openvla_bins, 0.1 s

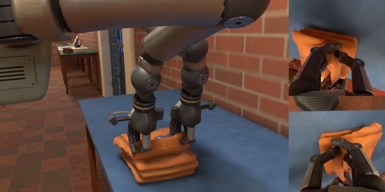R -10 156 824, -6 86 51, -33 -49 80, 2, tips 0 0 139, 23 -6 139, 0 20 149, -23 7 145. L 120 141 871, -6 86 50, 34 49 -80, 3, tips 0 1 139, 23 3 140, 0 -19 148, -23 -10 145. Base. Camera 445, -4 -97 -24

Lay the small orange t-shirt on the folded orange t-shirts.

129 130 127 128 128 128 0 128 128 128 128 128 128 128 128 128 128 128 128 128 129 127 128 128 128 0 128 128 128 128 128 128 128 128 128 128 128 128 128 128 128
